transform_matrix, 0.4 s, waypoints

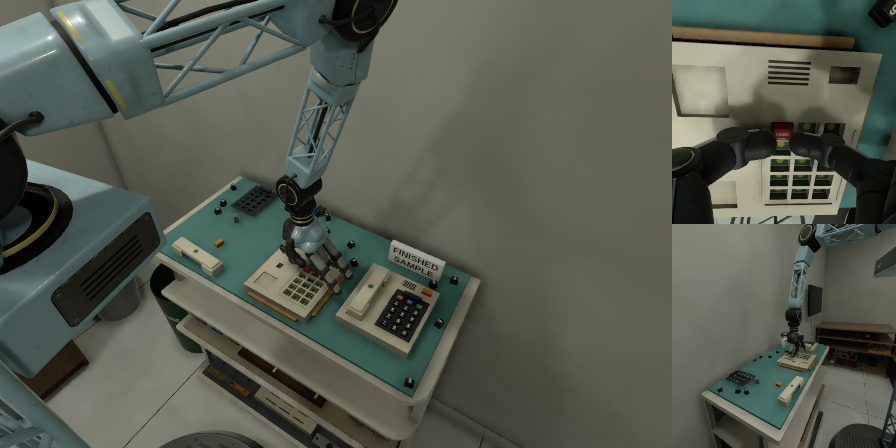R 570 -131 51, -1 -6 -100, -17 -98 6, 10, tips 0 -19 158, 30 115 165, 0 15 160, -30 115 165. Base. Camera -98 -452 896, 69 25 -68, 37 -93 3
matrix: 0.985 -0.173 -0.009 0.570 -0.173 -0.983 -0.059 -0.131 0.001 0.060 -0.998 0.051; gripper: 0.010; thumb: 0.000 -0.019 0.158; index: 0.030 0.115 0.165; middle: 0.000 0.015 0.160; ring: -0.030 0.115 0.165
base: 0.000 0.000 0.000

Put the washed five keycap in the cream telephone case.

matrix: 0.986 -0.169 -0.003 0.570 -0.169 -0.984 -0.052 -0.131 0.005 0.052 -0.999 0.051; gripper: 0.021; thumb: 0.000 -0.024 0.158; index: 0.030 0.123 0.159; middle: 0.000 0.021 0.160; ring: -0.030 0.123 0.159
